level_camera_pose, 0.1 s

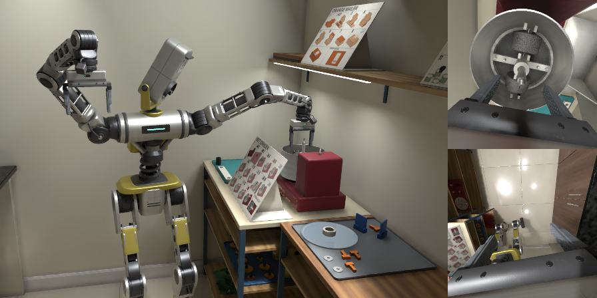R -417 232 1237, 0 100 0, -92 0 -39, 110. L 386 506 1891, 0 100 0, -98 0 -19, 88. Base. Camera 749, 1 27 96, 100 -2 0
R396558559500600500408500461110 L597627723500600500402500481088 B500500500

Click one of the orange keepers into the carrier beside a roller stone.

L597617711500600500402500482088
